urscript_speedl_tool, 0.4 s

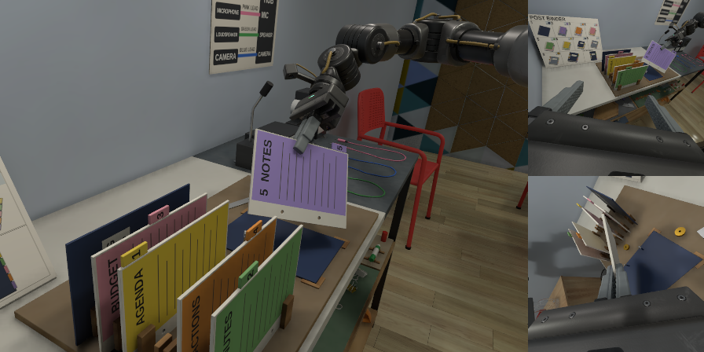R 82 216 677, -39 62 -68, -46 51 72, 4. L 101 111 40, -47 37 80, 87 6 49, 110. Base. Camera 419, 3 38 92, 100 -9 0

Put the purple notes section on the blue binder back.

speedl(in_tool([-0.031, 0.046, 0.010, 0.12, 0.37, 0.60]), a=5) # right
rq_move(254) # right
speedl(in_tool([0.000, 0.000, 0.000, 0.00, 0.00, 0.00]), a=5) # left
rq_move(0) # left
set_base([0.000, 0.000, 0.000])
